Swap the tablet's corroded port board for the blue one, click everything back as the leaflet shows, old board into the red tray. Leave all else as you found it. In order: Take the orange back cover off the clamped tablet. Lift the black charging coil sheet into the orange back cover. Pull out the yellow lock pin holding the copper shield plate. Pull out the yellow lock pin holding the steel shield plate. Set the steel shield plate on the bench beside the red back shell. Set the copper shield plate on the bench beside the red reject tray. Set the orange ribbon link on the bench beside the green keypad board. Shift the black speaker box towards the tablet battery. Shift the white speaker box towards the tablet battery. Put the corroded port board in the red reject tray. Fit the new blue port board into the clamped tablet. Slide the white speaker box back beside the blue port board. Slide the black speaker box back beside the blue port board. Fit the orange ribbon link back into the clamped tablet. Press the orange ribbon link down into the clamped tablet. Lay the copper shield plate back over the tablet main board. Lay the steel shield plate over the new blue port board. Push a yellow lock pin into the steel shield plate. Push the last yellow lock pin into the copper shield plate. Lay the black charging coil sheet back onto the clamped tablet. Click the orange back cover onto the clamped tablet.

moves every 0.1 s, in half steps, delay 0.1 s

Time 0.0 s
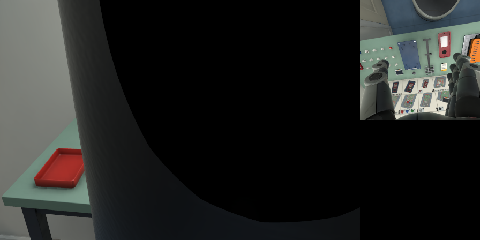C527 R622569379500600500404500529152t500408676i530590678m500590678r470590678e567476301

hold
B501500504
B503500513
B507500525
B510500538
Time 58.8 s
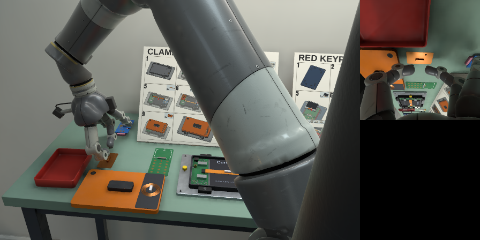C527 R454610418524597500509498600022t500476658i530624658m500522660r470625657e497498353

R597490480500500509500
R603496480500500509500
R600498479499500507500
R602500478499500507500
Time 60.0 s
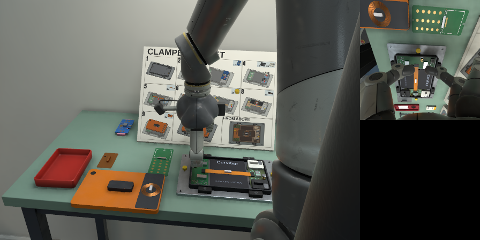C527 R518606405505600500509499600022t500476658i530625657m500522660r470625657e533476329

R580512483499500507500
R547530492
R518538496
R504530500
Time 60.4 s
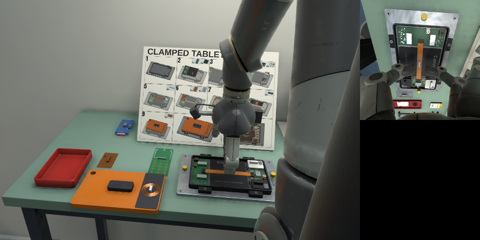C527 R534609401499600500509500600022t500476658i530625657m500522660r470625657e537475327

R502518499
hold
hold
hold
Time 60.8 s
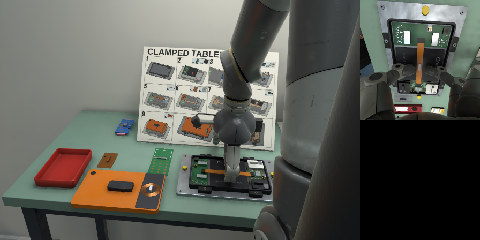C527 R535614401500600500509500600022t500476658i530625657m500522660r470625657e537476330

R500500500
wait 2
Rt500505500m500495500
R498500501
Rt500505500m500495500
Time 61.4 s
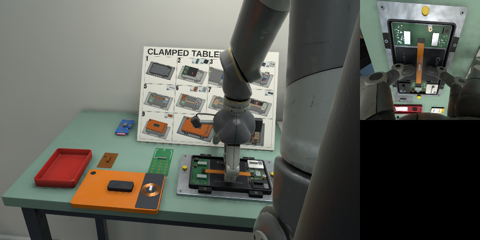C527 R535614401500600500509500600021t500477658i530625657m500521660r470625657e537476330

Rt500504500m500494500
Rt500503500m500495500
Rt500503500m500494500
Rt500504499m500494499
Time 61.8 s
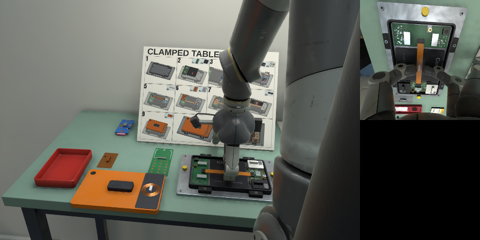C527 R534614401500600500509500600009t500482658i530625657m500514661r470625657e537476330

Rt500504499m500494499
Rt500505500m500496500
Rt500504500
Rt500504500m500501500
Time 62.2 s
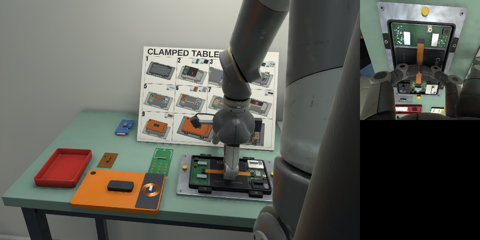C527 R534614401500600500509500600000t500486658i530625657m500508660r470625657e537476330

Rt500500499m500498499
Rt500505496i500497503m500490494r500496503
Rt500510493i500493506m500482489r500493506
Rt500514491i500493506m500477484r500493506
R500498500i500492506r500492506
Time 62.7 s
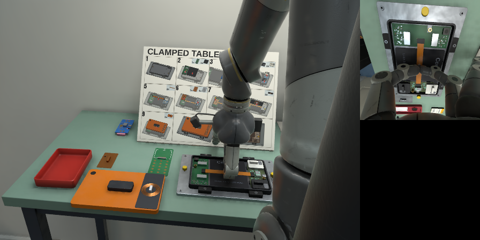C527 R534614401500600500509500600000t500487658i530622659m500508660r470621659e537476330

R500494500i500492506m500476483r500492506
R500492500t500515490i500492506r500492506
R500490500i500492505r500492505
R500486500i500492505r500492505
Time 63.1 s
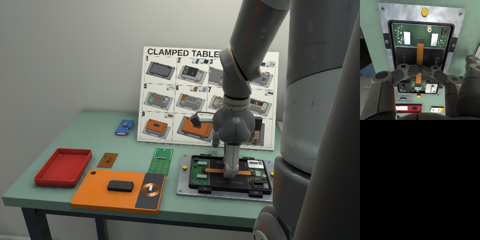C527 R534613401500600500509500600000t500487659i530613667m500508661r470612667e537476329

R500480500i500493505r500492505
R502484499i500492504r500492505
R500492500i500495503r500492504
Ri500500499r500494503
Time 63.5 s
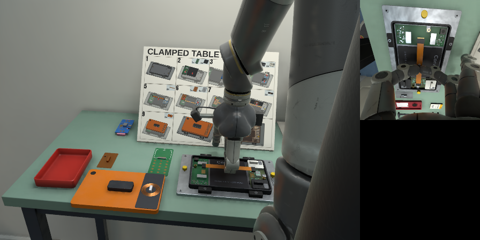C527 R535609401500600500509500600000t500487659i530604673m500508661r470603673e537475327

Ri500498501r500496502
Rr500496501
R495492502t500513491i500495502m500479486r500497501
R481474506t500511493m500482489
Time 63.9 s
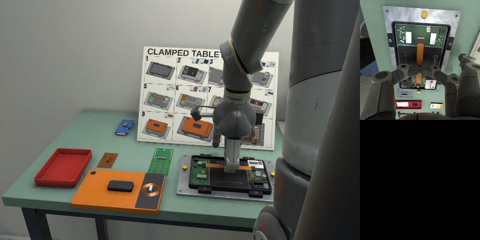C527 R534609401500600500509500600000t500487659i530600674m500508661r470596676e537475327

R471470509502512499500t500510494m500484490
R465484509503532497500t500509494i500497501m500485491
R457498513503544497500i500498501m500486492
R443502519503548497500t500508495m500487492
